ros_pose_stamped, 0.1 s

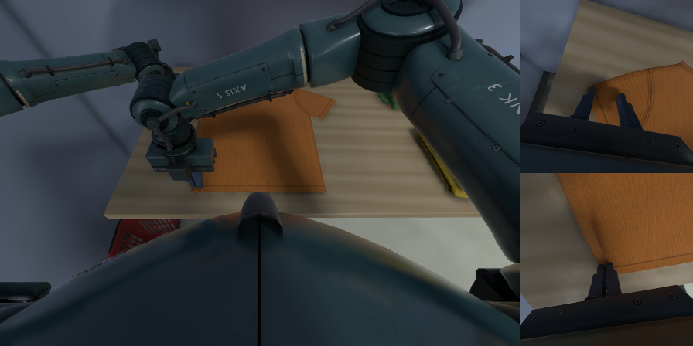R 344 142 794, 1 1 -100, 1 -100 -1, 4. L 653 236 801, 61 -1 -80, -1 -100 1, 39. Base. Head 0 55. Camera 101 0 1180, 57 0 -82, 0 -100 0
right_pose: {position: {x: 0.3444, y: 0.1424, z: 0.7944}, orientation: {x: -1.000, y: -0.004, z: -0.003, w: 0.004}}
right_gripper: {position: 0.0039}
left_pose: {position: {x: 0.6525, y: 0.2358, z: 0.8012}, orientation: {x: 0.947, y: -0.004, z: 0.320, w: 0.006}}
left_gripper: {position: 0.0394}
base: {forward: 0.0000, left: 0.0000, turn_left: 0.000}
head: {pan: -0.002, tilt: 0.961}

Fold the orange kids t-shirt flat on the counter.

right_pose: {position: {x: 0.3445, y: 0.1412, z: 0.7914}, orientation: {x: -1.000, y: -0.004, z: -0.003, w: 0.001}}
right_gripper: {position: 0.0000}
left_pose: {position: {x: 0.6525, y: 0.2358, z: 0.7982}, orientation: {x: 0.947, y: -0.004, z: 0.320, w: 0.006}}
base: {forward: -0.0001, left: -0.0001, turn_left: 0.000}
